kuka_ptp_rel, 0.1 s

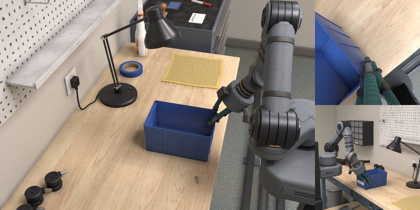R joints -55 138 39 129 72 37 -167, 343 -166 60, 53 -2 -85, -5 -100 -1, 13. Torso joints 835. Camera 243 863 935, 22 -76 -61, -96 -28 0

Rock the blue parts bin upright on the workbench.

PTP_REL {A1 0.57, A2 0.02, A3 0.38, A4 -0.22, A5 -0.55, A6 0.49, A7 -0.15}
GRIP(34.9)
